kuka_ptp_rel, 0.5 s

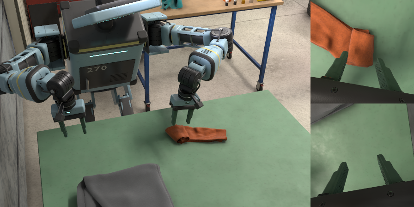R joints 129 39 -82 86 99 -99 -123, 574 -216 174, 2 11 -99, -15 -98 -11, 58. L joints 134 46 -102 101 102 -79 54, 529 213 84, 1 -13 -99, 1 -99 13, 55. Torso joints 349. Base. Camera 1702 -267 1091, -77 24 -59, 30 95 0

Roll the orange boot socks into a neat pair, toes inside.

L: PTP_REL {A1 1.23, A2 -12.89, A3 -4.14, A4 -3.83, A5 -4.75, A6 -8.16, A7 13.17}
L: GRIP(51.8)
